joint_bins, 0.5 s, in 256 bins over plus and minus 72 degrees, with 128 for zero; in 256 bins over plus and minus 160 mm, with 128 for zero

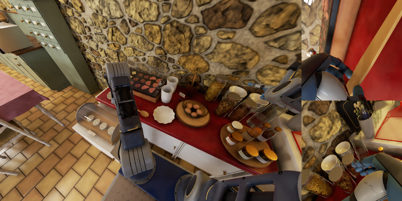R joints 11 -7 -5 123 12 10 79, 668 -238 464, 80 43 -43, 26 -88 -39, 81, tips 13 -10 103, 18 89 104, 3 90 105, -11 90 102. L joints 44 52 -11 112 -41 -35 -11, 571 549 46, 2 42 -91, -100 0 -3, 11, tips 15 -23 90, 15 -54 92, 5 -38 54, -8 -35 49. Torso joints 508. Camera 132 37 768, 60 31 -74, 46 -89 0

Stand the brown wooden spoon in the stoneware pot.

128 128 128 128 128 128 128 255 128 128 128 128 128 128 128 128 128 128 128 128 103 103 112 151 156 127 104 27 128 128 128 128 128 128 128 129 129 128 128 129 128
